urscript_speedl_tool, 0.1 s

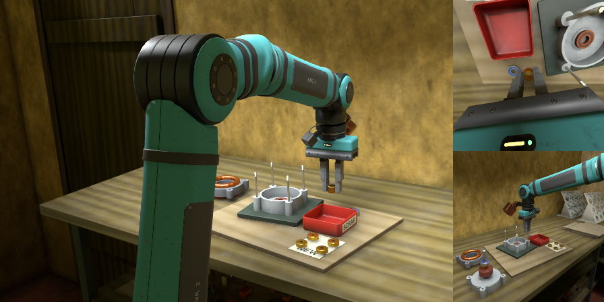R 218 429 1199, -1 100 0, -85 -1 53, 20. Camera 509, -2 26 96, 100 7 0

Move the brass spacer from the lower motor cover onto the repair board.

speedl(in_tool([-0.020, -0.078, 0.046, 0.00, 0.00, 0.00]), a=5)
rq_move(255)
